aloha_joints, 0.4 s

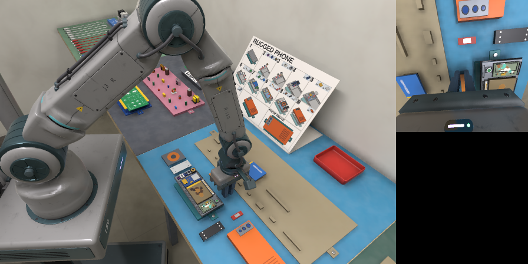R joints -11 46 1 116 0 18 72, 490 90 820, -1 0 -100, -87 -50 1, 11. Torso joints 576. Base. Camera 380 -394 1523, 3 74 -68, 100 -4 0
[-0.192, 0.797, 0.012, 2.033, -0.004, 0.323, 1.250, 0.10, 0.576, 0.000, 0.000, 0.000]

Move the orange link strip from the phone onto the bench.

[-0.192, 0.822, 0.011, 2.025, -0.002, 0.302, 1.248, 0.00, 0.576, 0.000, 0.000, 0.000]
